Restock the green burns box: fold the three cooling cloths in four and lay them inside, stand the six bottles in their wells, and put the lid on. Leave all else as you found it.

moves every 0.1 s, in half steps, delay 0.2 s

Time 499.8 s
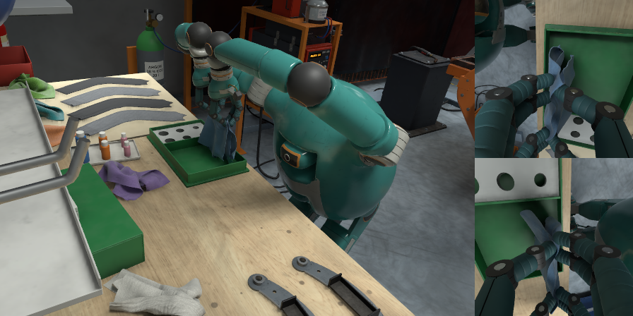C531 R493627537520598505585480549000t500494643i512507646m488507645e467592604 L505627517515598514415520451000t500508643i512492645m488492645e545572452

R525504516502500496500 L527506515502500496500
R524506514504500495500 L523506513504500495500
R517508509 L516508508
R508516504 L508516504
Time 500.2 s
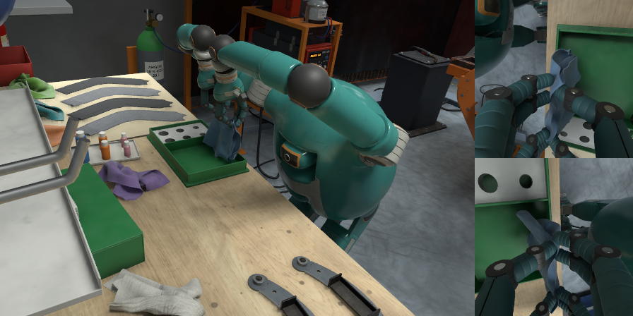C531 R498628540523597507584476549000t500494643i512507646m488507645e468593606 L510629520518597516416524451000t500508643i512492645m488492645e545573451

R500522500 L500522500
R493520498 L495520496
R488512494498500504500 L489512493498500504500
R483508491495502506500e505494504 L483508491496500508500
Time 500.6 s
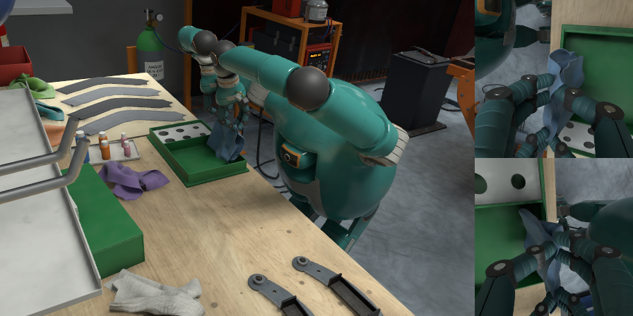C531 R499632541524597508584475549000t500494643i512507646m488507645e468593607 L511632520520597517416526452000t500508643i512492645m488492645e544574451

R480504488495500506500 L477504487496500508500
R477504487496500508500 L477504487496500508500
R475506487496500508500 L476506486496500508500
R477508487496500508500 L477506487495500506500
